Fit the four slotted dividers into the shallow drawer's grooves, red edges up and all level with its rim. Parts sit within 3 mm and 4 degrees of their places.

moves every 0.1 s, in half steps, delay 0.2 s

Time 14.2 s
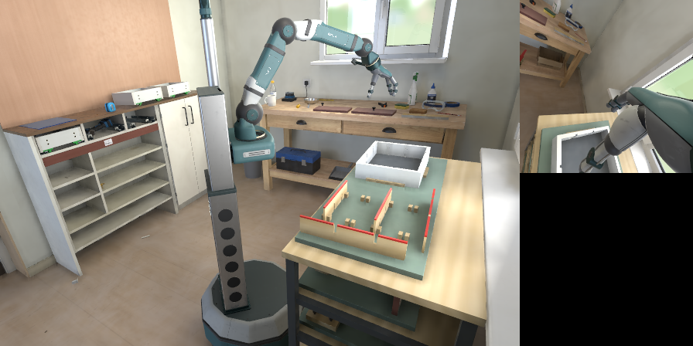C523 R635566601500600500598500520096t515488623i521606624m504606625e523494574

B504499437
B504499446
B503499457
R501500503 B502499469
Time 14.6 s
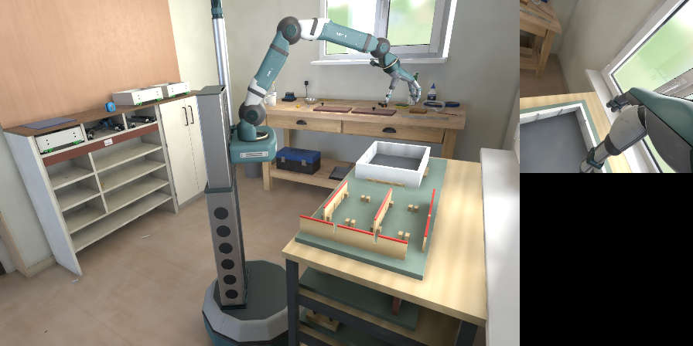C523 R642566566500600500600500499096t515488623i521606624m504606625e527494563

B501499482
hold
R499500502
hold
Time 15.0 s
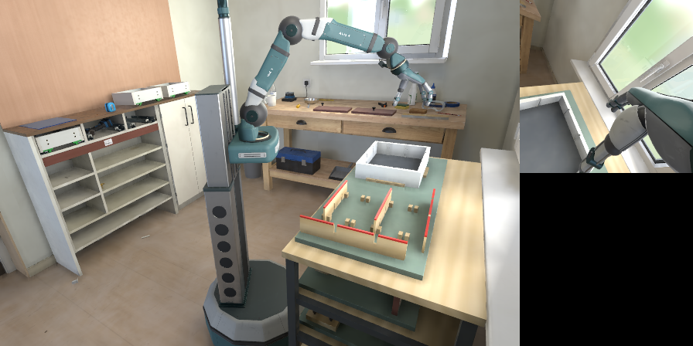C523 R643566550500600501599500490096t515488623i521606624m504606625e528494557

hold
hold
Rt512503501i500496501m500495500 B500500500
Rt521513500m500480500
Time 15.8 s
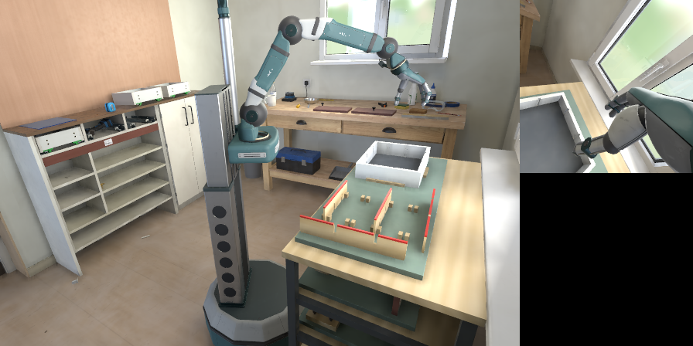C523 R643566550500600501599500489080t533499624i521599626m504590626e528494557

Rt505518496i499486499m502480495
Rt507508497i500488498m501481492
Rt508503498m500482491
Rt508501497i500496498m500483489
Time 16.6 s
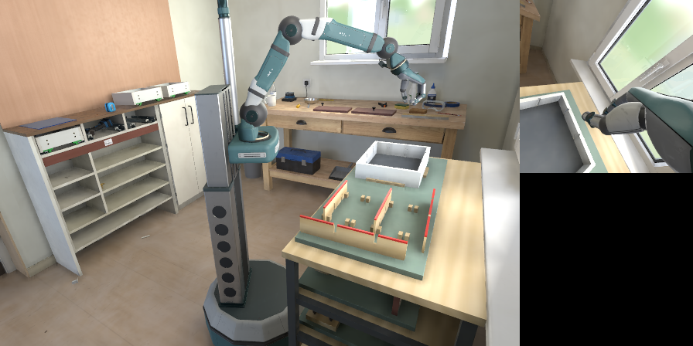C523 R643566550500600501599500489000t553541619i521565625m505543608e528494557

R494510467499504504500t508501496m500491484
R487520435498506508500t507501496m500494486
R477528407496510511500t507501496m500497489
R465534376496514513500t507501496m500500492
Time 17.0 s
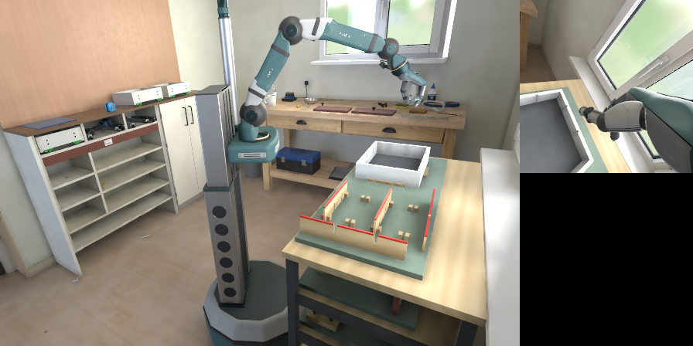C523 R642567545498600500599502488000t563543614i521565625m505530589e528494556

R454536358497516518500t507501496m500502493
R442538350498516518500m500503494
R433540351498516518500m500503494
R424538355500516519500m500503495
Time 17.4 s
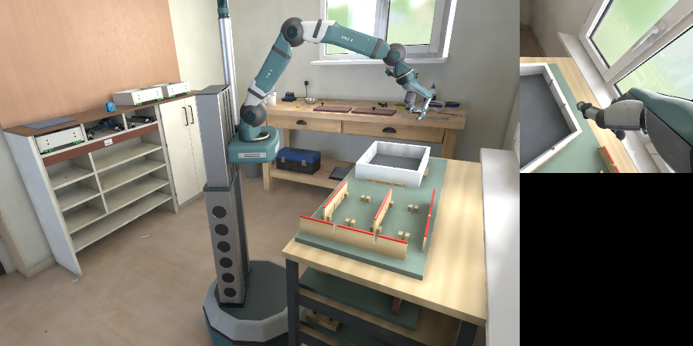C523 R633575520487599499597512478000t571544609i521565625m505529578e529496550

R416538359502516520500m500503495
R411538363502516520500m500504495
R405538370503516518500m500504495
R396538377505516516500m500504496
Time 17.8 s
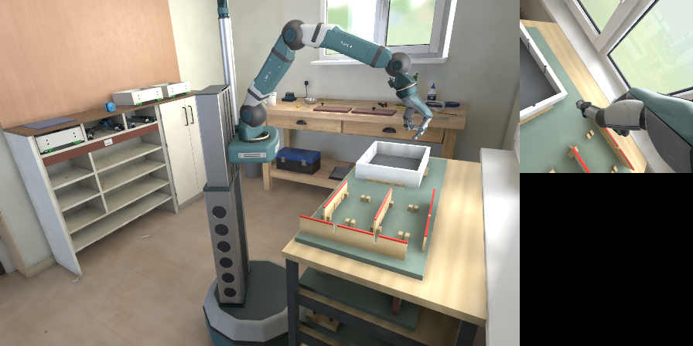C523 R617583492474596502591525466000t573544608i521565625m505533571e529498539

R390538384507516517500m500504496
R385540391507514517500m500504497
R381538398510514516500
R376538407510514514500
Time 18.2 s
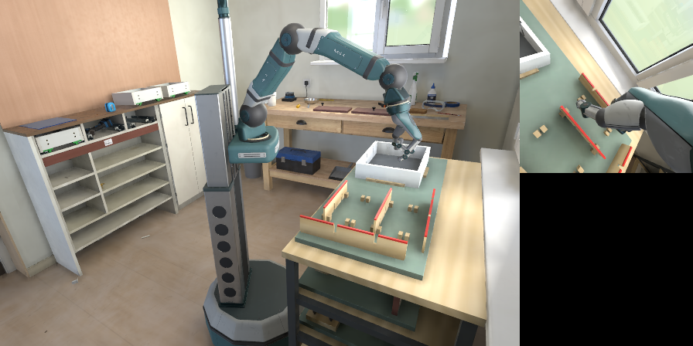C523 R595591468463592510582538458000t573544608i521565625m505539565e527501528

R372538414510516514500
R369540423513516512500
R368540432513514510500
R373538444513512510500
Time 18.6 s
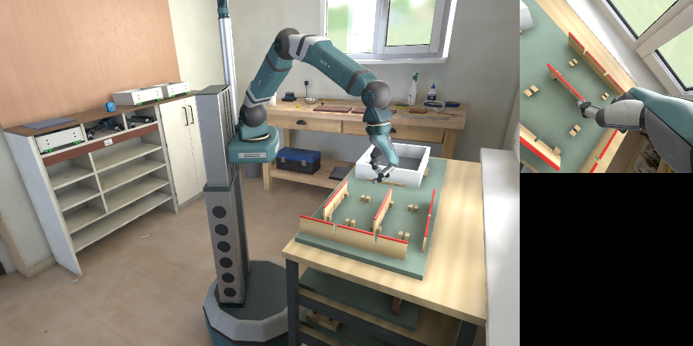C523 R573598452456588520574548453000t573544608i521565625m505541564e522505517

R385538453512512508500
R410536468509510505500
R435534480507506504500
R466526489
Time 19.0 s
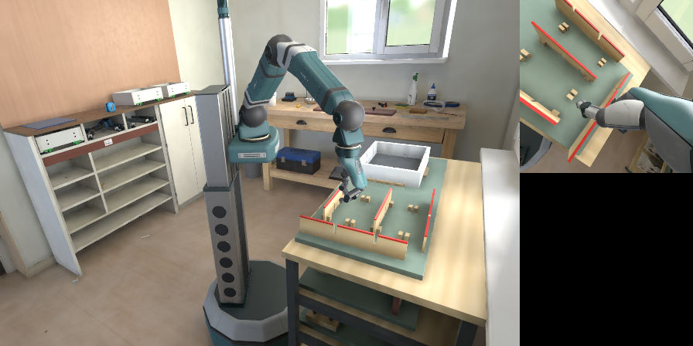C523 R544607439453581534565558451000t573544608i521565625m505541564e514509507

R487520496502502501500
R498512499
R499508502
R500506500
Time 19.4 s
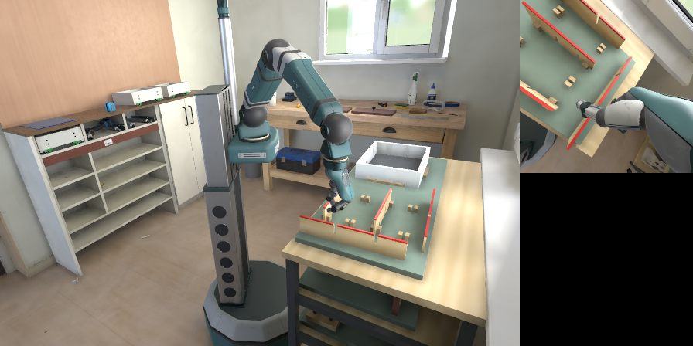C523 R537612437452580537563560451000t573544608i521565625m505541564e512512503

hold
hold
hold
hold
R505506497
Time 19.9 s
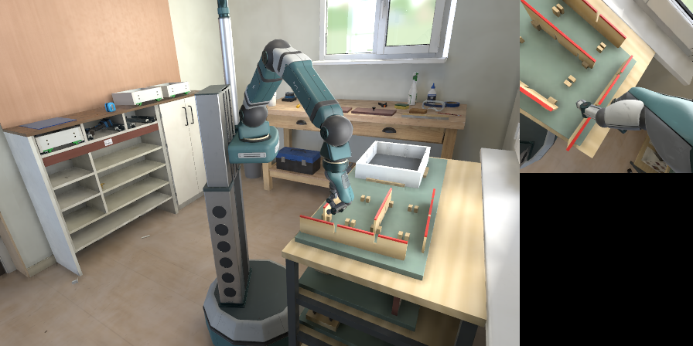C523 R537613437452580537563560451000t573544608i521565625m505541564e512513502

R509512492
R508522494
R503532497
R500544500
R500550500
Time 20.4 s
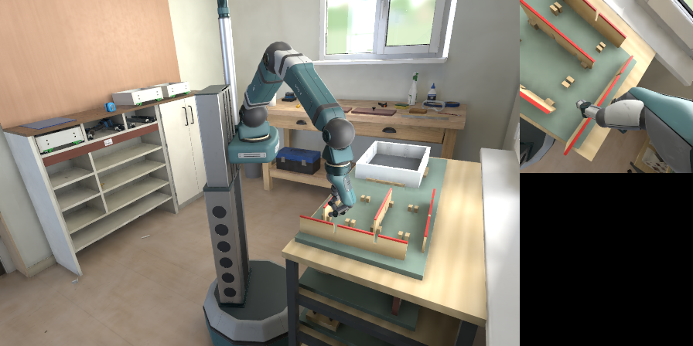C523 R539614436452580537563560451000t573544608i521565625m505541564e513515501

R502552501
R501548503
R501538504
R503526505
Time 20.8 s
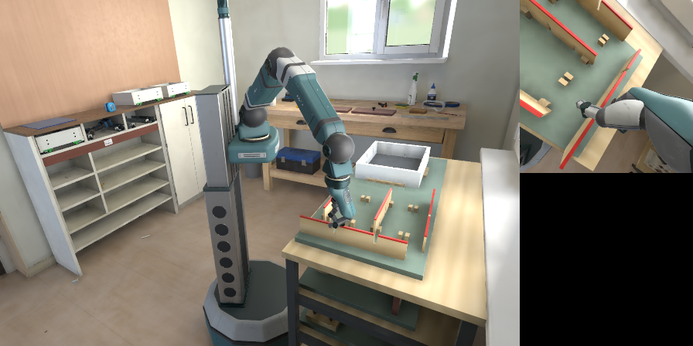C523 R539625436452580537563560451000t573544608i521565625m505541564e514519498

R503514505500498500500
R503506503
hold
hold
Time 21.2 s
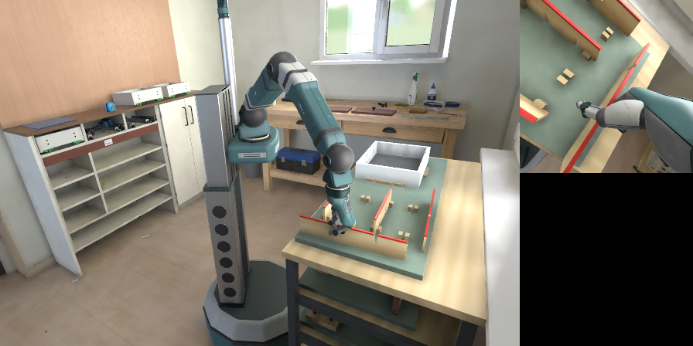C523 R539631437452580537563560451000t573544608i521565625m505541564e515522496

R500500500
hold
Rt486509503
Rt474527494
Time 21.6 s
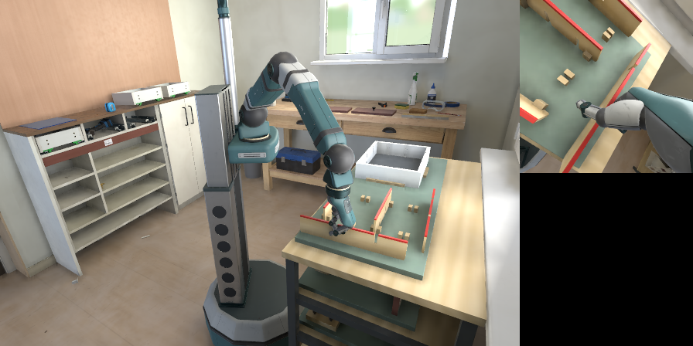C523 R540631437452580537564560452000t573544608i521565625m505541564e515522496

Rt474532487
Rt482526483
Rt490516483
Rt491511484
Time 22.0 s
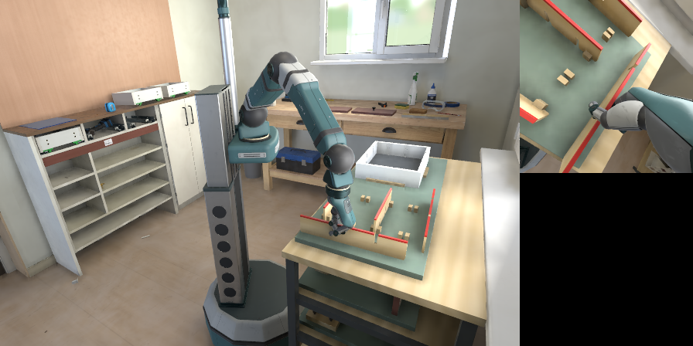C523 R540631437452580537564560452000t550566606i521565625m505541564e515522496

Rt491509484
Rt492508484i501498501
Rt493508485i502496501
Rt493508488i503494500
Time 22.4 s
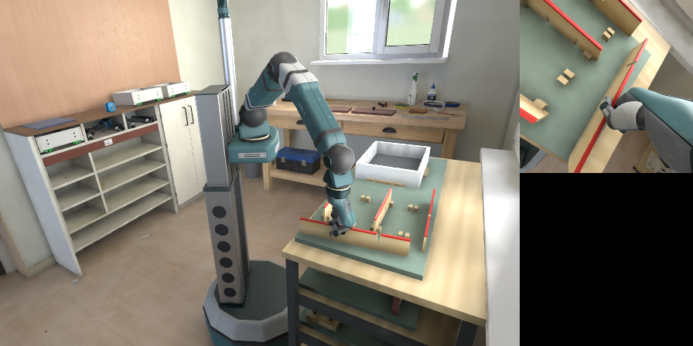C523 R540631437452580537563560452000t541579593i520566625m505541564e515522496

Rt493508490i504492499
hold
hold
R500486500
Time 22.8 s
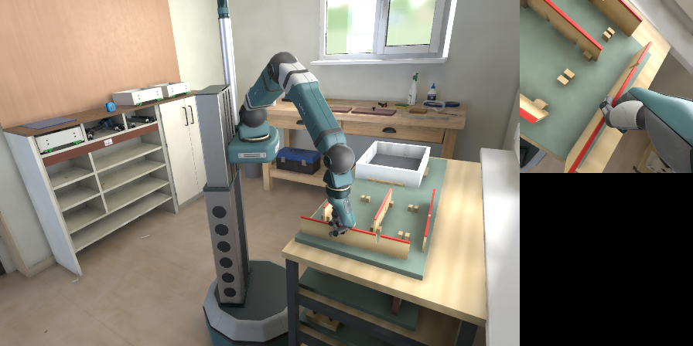C523 R540631437452580537563560452000t540579591i520566626m505541564e515522496

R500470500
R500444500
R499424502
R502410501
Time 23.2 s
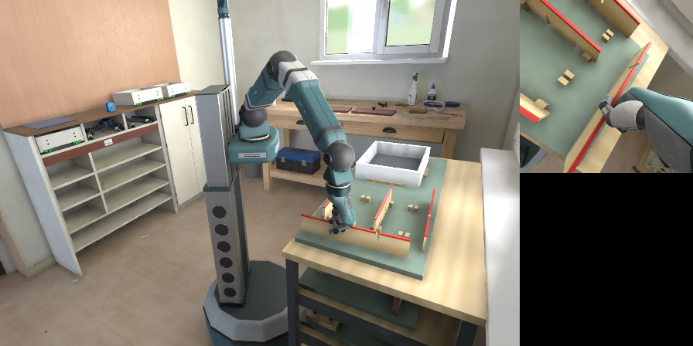C523 R540629437452580537564560452000t540579591i521566626m505541564e515520497

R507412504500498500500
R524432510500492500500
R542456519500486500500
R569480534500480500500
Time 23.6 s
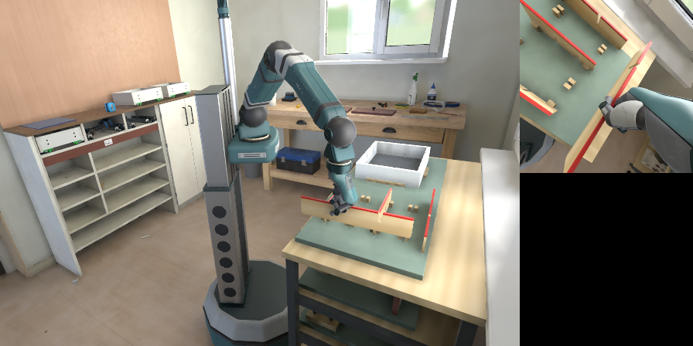C523 R540612438452580536564560452000t540579591i521566626m505541564e513513502

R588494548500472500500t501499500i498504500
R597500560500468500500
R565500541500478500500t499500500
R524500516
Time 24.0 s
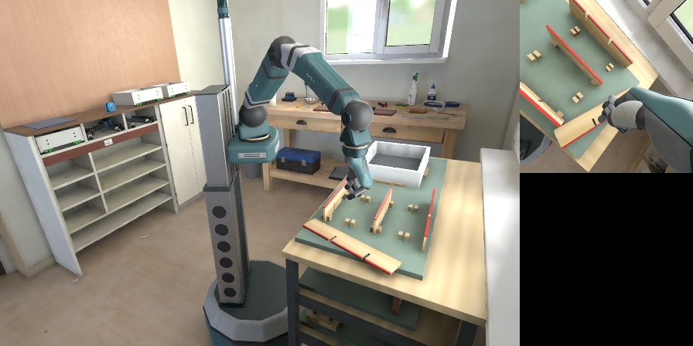C523 R553606444447580528570560461000t536583586i522561626m505541564e518511507

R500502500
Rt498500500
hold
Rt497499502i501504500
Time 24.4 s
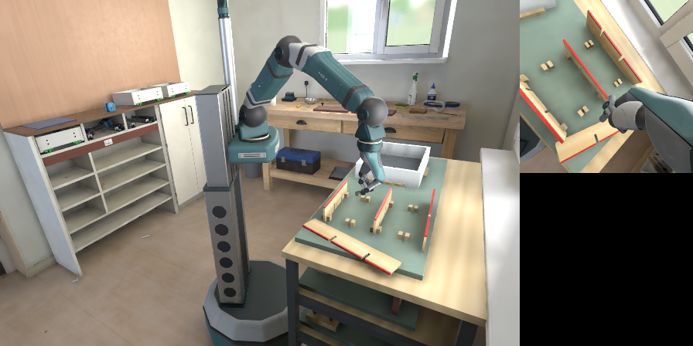C523 R561606449445580523574560469000t536583587i520564626m505541564e522511510

Rt503483519i501514500
R500500500t504474526i500517501
Rt505473525i500518501
Rt507475515i500516499
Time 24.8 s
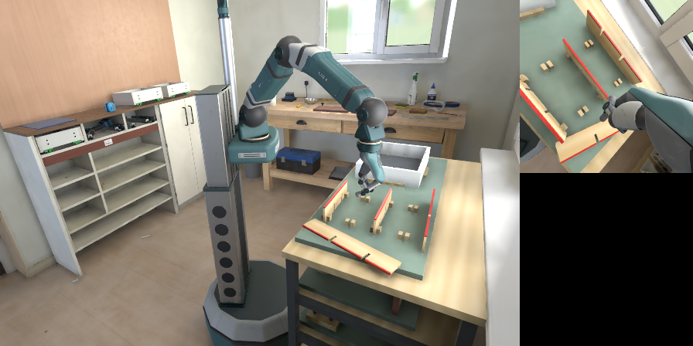C523 R561606449445580523574560468000t536582589i520567625m505541564e522511510

Rt509484507
Rt510490503
Rt510496500
Rt509498498
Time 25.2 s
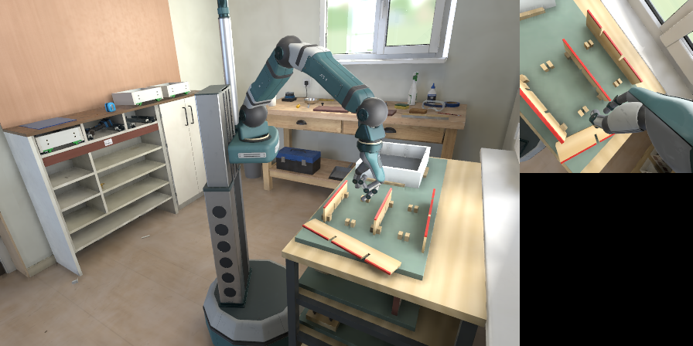C523 R561606449445580523574560468000t544550615i521589625m505541564e522511510

Rt508500497
Rt507501497
Rt507501497
Rt507501497
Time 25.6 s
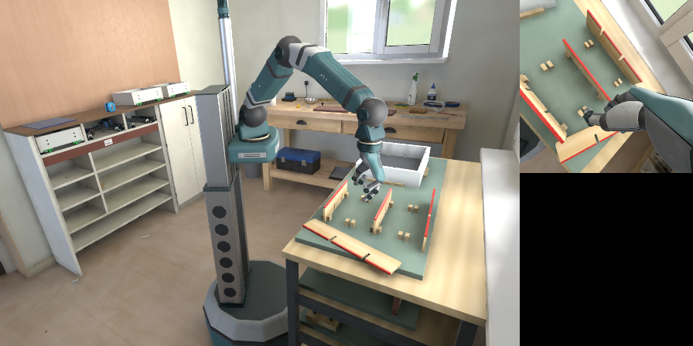C523 R561606449445580523574560468005t555546614i521591625m505541564e522511510

Rt506501496
R492504500t506501496
R481510500500502500500t506502496
R463522503500506500500t504502497
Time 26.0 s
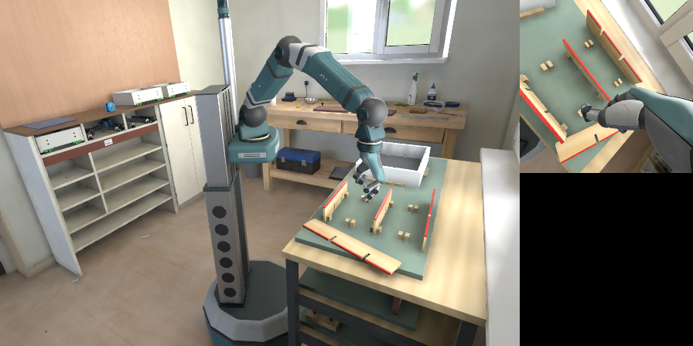C523 R561606449445580523574560468004t564547611i521591625m505541564e522511510

R446534504500508500500
R447546502500506500500t501500499
R460554502500504500500
R480560502
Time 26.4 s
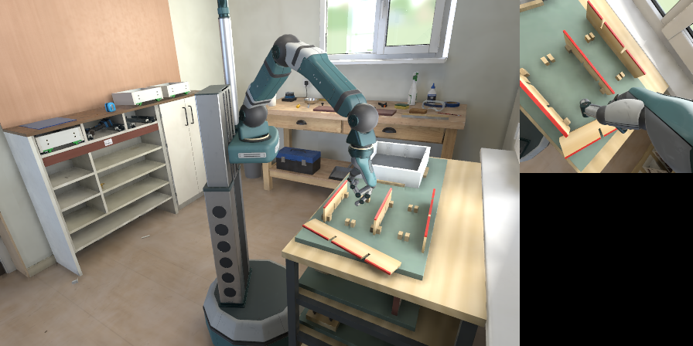C523 R554611449446580525572560466002t569549607i521591625m505541564e519509509

R494558500
R500554500500500500500
R500546500
R500538500
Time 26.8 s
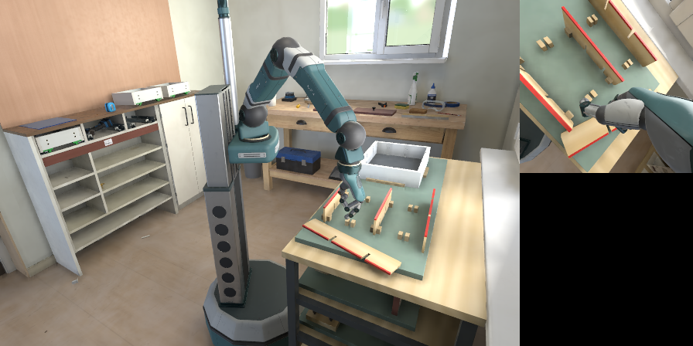C523 R549622450446580526572560465002t570549606i521591625m505541564e519512506

R500530500
R500522500
R499514497
R497508497
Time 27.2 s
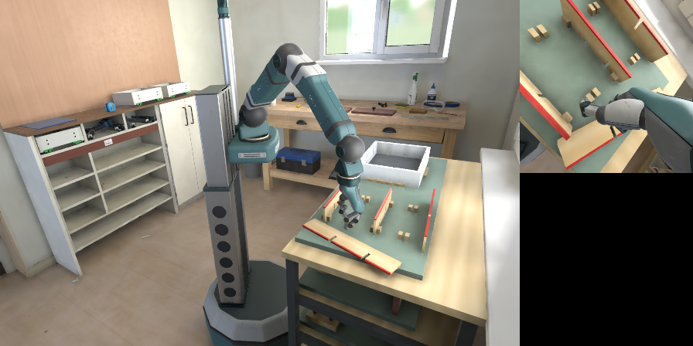C523 R549631450446580527572560465002t570549606i521591625m505541564e520516503

R496504492
R493502489
R492500487
R490500484
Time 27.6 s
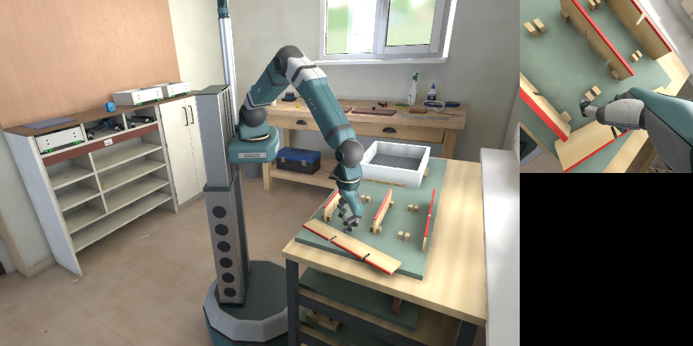C523 R548633449446580526572560465002t570549606i521591625m505541564e521518502

R489500482i500500501
R487500481i500499501
R489500482
R490500484i500499501
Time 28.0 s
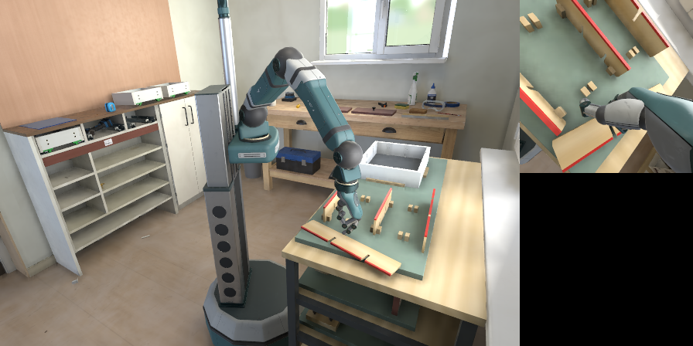C523 R546633446446580526572560465002t570549606i521591625m505541564e520519500

R492500487i501500500
R493500489i500501499
R494500492i500503498
Ri499504498
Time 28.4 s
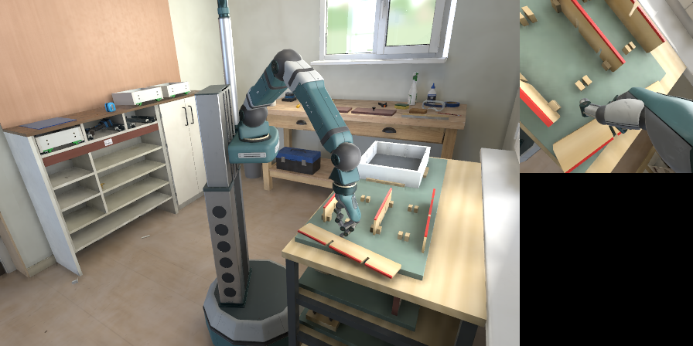C523 R544633442446580526572560465001t570549606i521590626m505541564e518520499

Ri498504498
Ri498502499
Ri499499501
Ri500497502
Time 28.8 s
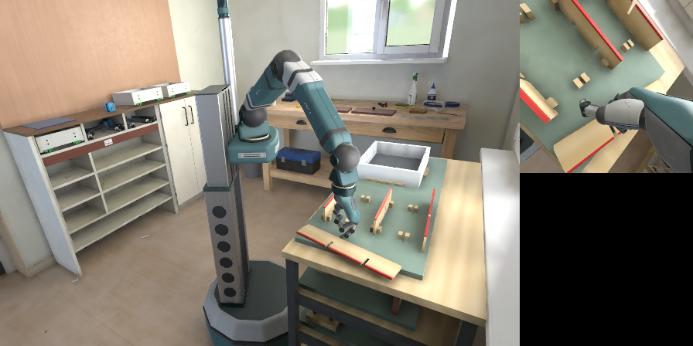C523 R543633441446580526572560465003t570549606i521593624m505541564e518521498

R500498500i501492503
R501492503i502492503
R503484503i502497501
R503476503i500503499
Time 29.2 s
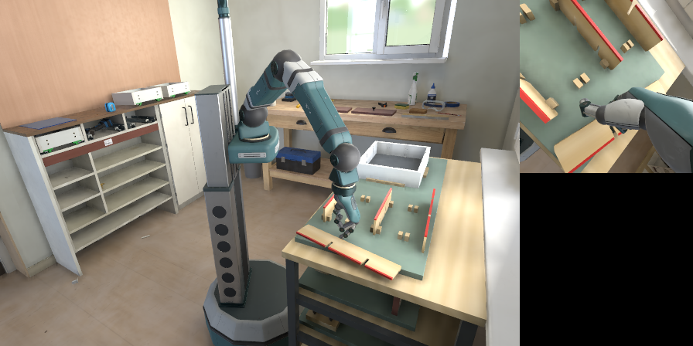C523 R544633441446580526572560464002t570549606i520590626m505541564e518521498

R500472500500502500500
R499468497500510500500i499504499
R499472496500524500500
R500484492500542500500
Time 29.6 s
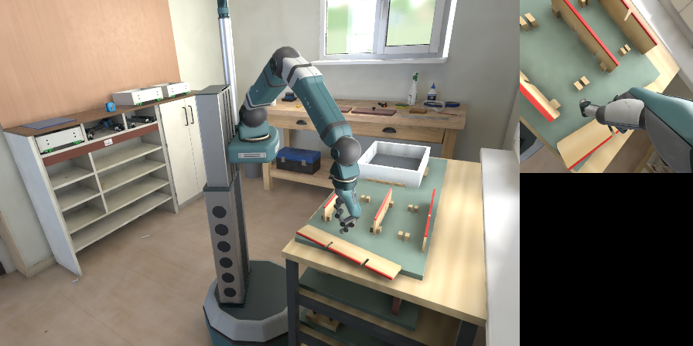C523 R544629442446580526572560464001t570549606i521589626m505541564e518518500

R500496485500558500500
R498500479502576501500
R498500472500586500500
R497500468500592500500
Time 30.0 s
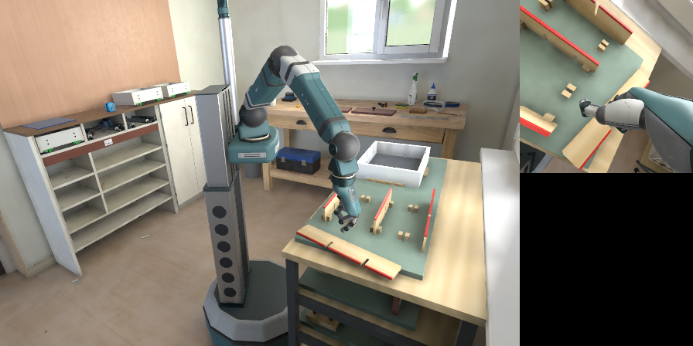C523 R544625440458580543555560442002t570549606i521591626m505541564e516518500

R497500468500592500500
R497502463500594500500
R494502458498592499500
R490504457500592500500
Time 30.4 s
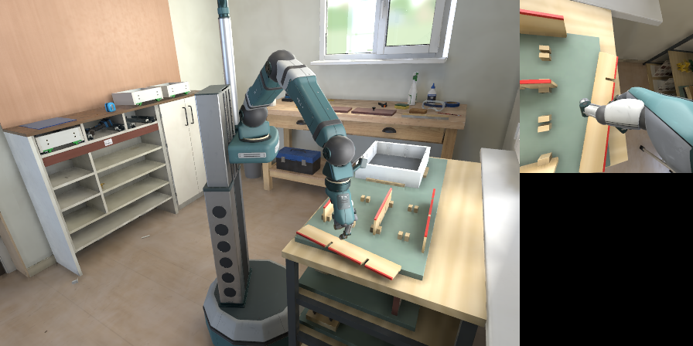C523 R545625434494580560508560421002t570549606i521591626m505541564e514520497

R488504458500588500500
R489504463498576499500
R491504470498560499500
R494502479500540500500
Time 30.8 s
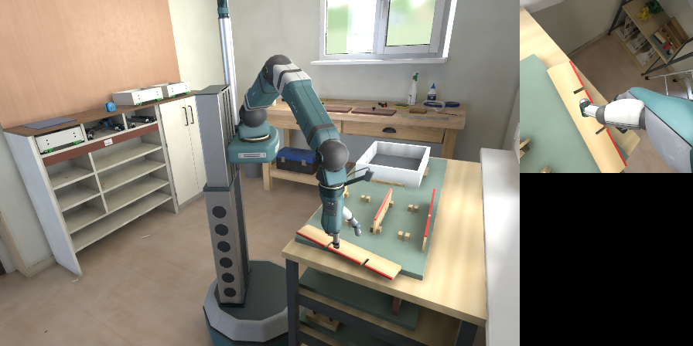C523 R545625425531580552459560432002t570549606i521591626m505541564e511523493

R495502488500522500500
R497500495500510500500
hold
hold
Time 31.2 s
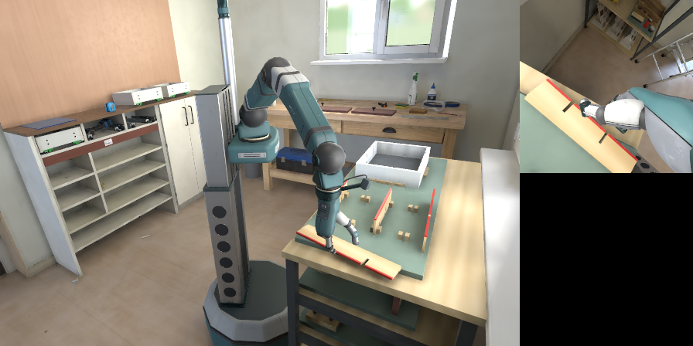C523 R544626421543580542443560444002t570549606i521591626m505541564e510525492

hold
Rt486493509i500488500m501498508
Rt487481510i501482500m501501511
Rt488477511i502488502m501502512
Rt488478508i501490501m500503512
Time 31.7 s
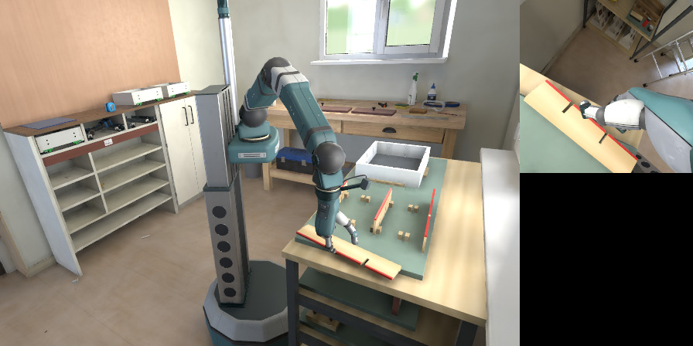C523 R544626421544580541442560445002t564546611i521585626m506539568e510525492

Rt485478506i500490501m499504512
Rt482480505i499486499m499503510
Rt480486504i499486499m500501509
Rt480493502i499488498m500500507
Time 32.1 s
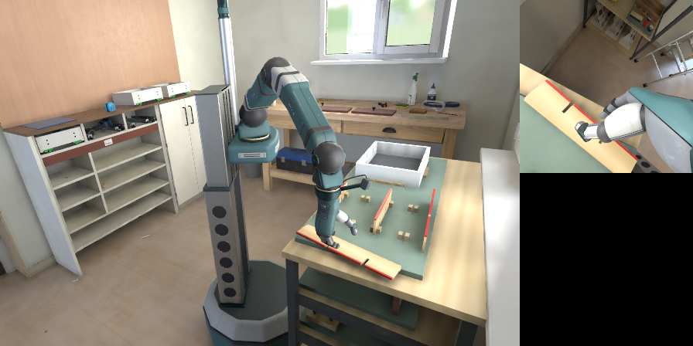C523 R544626421544580541442560445020t550522621i522572627m506542582e510525492

Rt480499501m500499506
Rt483501500m500500506
Rm500500506
Rt495500500m500500506
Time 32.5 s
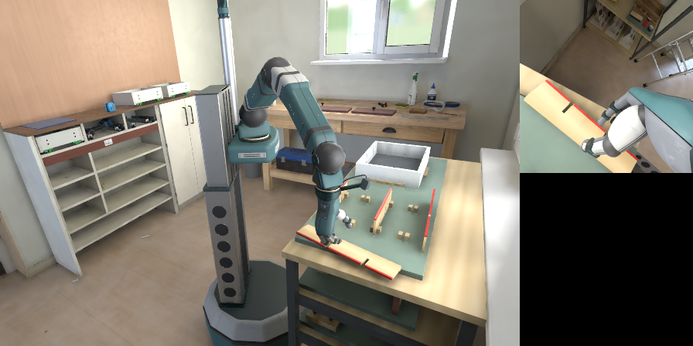C523 R544626421544580541442560445026t523509624i521556626m505543593e510525492

Rm500500506
Rm500501506
Rm500501506
Rm500502506
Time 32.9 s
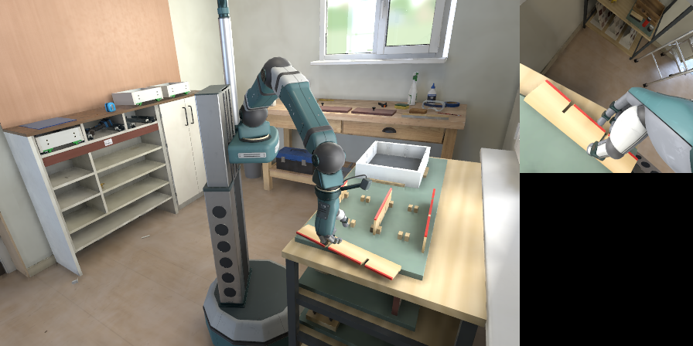C523 R544626421544580541442560445025t515509624i521556625m505543601e510525492

Rm499502506
Rm500502506
Rm500502506
Rm500502506
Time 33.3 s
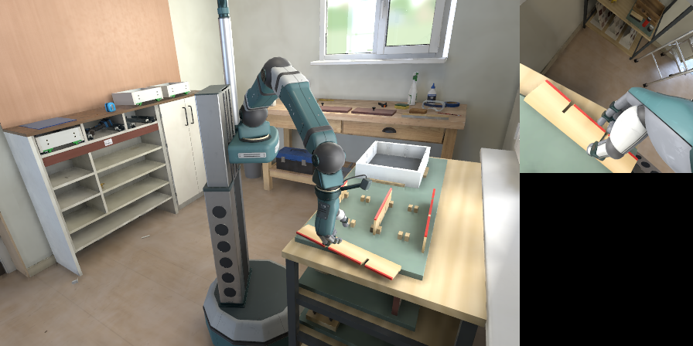C523 R544626421544580541442560445027t515509624i521556625m505545608e510525492

Rm500503506
Rm499503506
Rm499504506
Rm499504505
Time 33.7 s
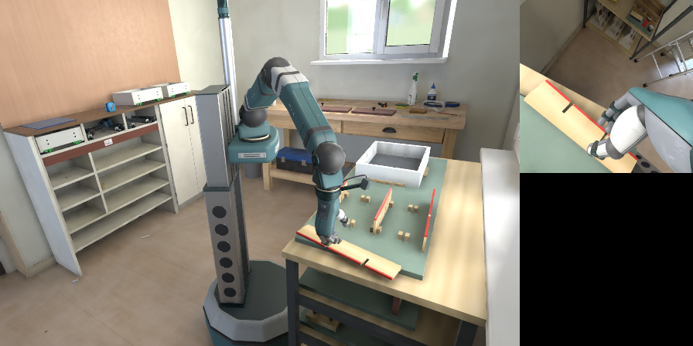C523 R544626421544580541442560445028t515509624i521556625m505549616e510525492

Rm500504505
Rm500504504
Rm500503503
hold
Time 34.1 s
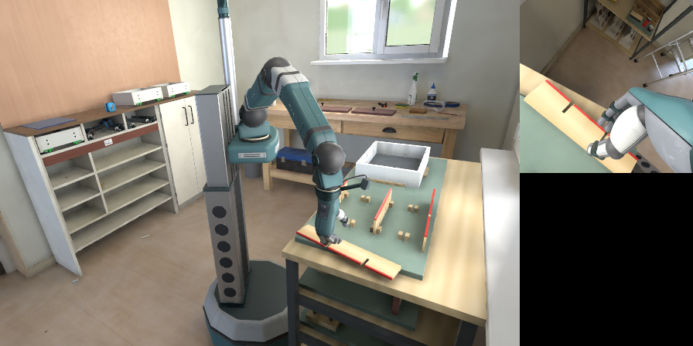C523 R544626421544580541442560445030t515509624i521556625m504553622e510525492

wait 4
R500502500
R503512499
R503524497
R503536497
R501542498
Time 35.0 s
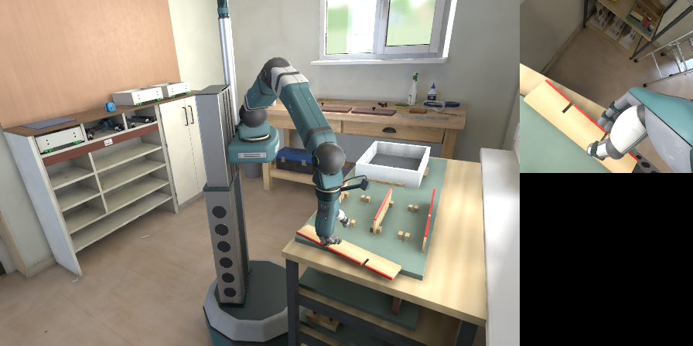C523 R544627421544580541442560445032t515509624i521556625m504556625e510526492

R500544500
R500542500
R502534501
R501528503
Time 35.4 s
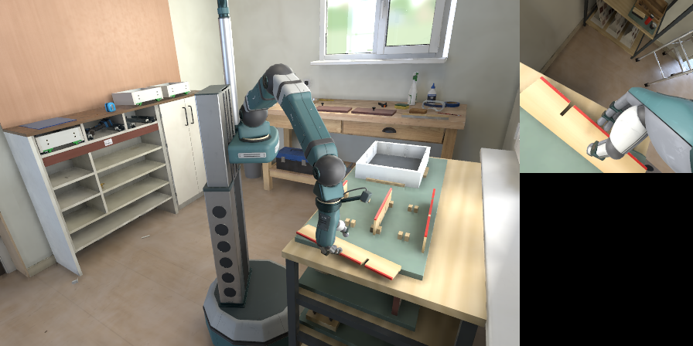C523 R544634420543580542442560445032t515509624i521556625m504556625e511530489

R503522503
R505516506
R508508507
R510502509
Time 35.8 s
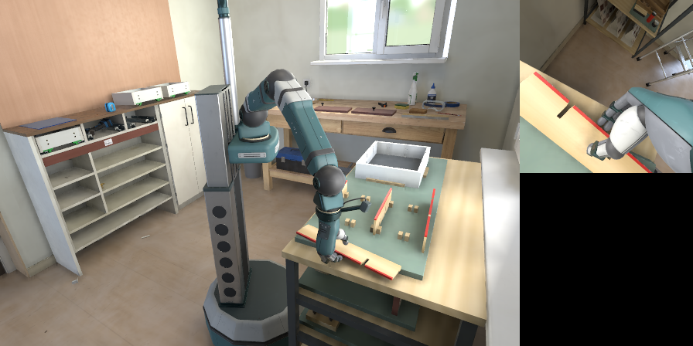C523 R544641420544580542442560445032t515509624i521556625m504556625e512534488

R510500509
R508500509
R505498506
R503494503
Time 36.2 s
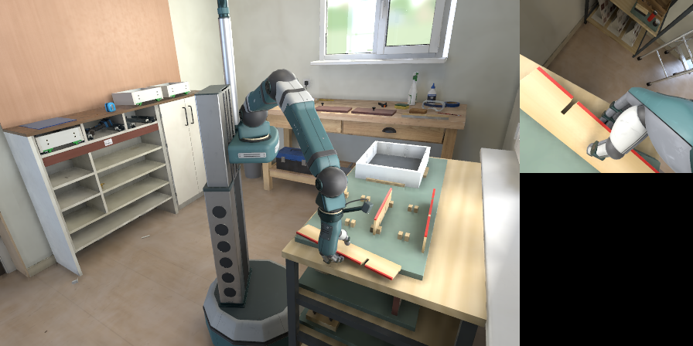C523 R546643422544580542442560445032t515509624i521556625m504556625e513534488

R502490501
R500488500i501500500
R501486503
R501482503
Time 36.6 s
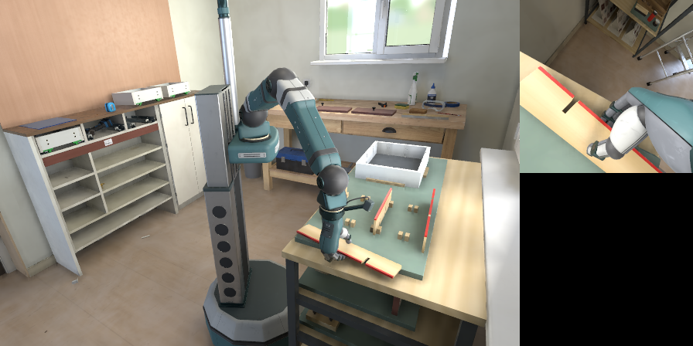C523 R547641423544580541442560445032t515509624i521556625m504556625e513532489

R503480503i499500500
R503482503i499499500
R505484506
R505484506
